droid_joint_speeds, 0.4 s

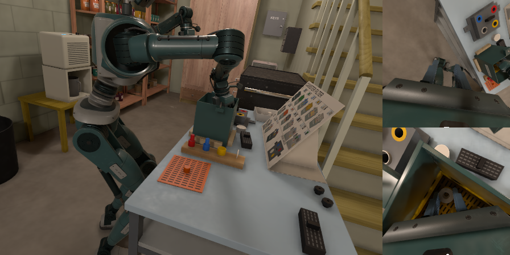R joints 102 29 -118 108 -107 57 70, 480 -85 88, 33 9 -94, 27 -96 0, 31. L joints 92 75 -58 122 -71 107 66, 350 300 316, 14 -14 -98, 23 -96 17, 39. Torso joints 342. Base. Camera 70 -1006 433, 25 89 -39, 97 -21 13

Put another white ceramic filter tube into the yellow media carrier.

[0.00, 0.00, 0.00, 0.00, -0.01, 0.00, 0.01, 0.58, 0.00, 0.00, 0.00, 0.00, 0.00, 0.00, 0.00, 0.64, 0.000, 0.000, 0.000, 0.000]
